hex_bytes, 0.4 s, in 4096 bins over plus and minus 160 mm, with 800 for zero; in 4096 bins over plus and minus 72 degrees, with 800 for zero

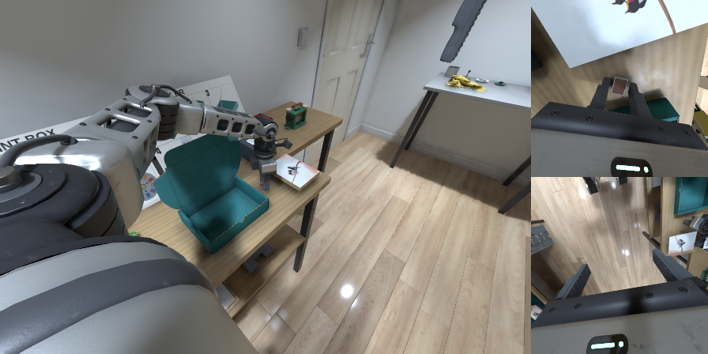R 231 37 197, 0 100 0, -72 0 69, 110. L -3 487 529, 0 100 0, 26 0 -96, 34. Base. Head 44 41. Camera 511, 0 66 75, 100 0 0

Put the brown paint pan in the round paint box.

8008008008008008000007FF801817800800800B1B800800800800800
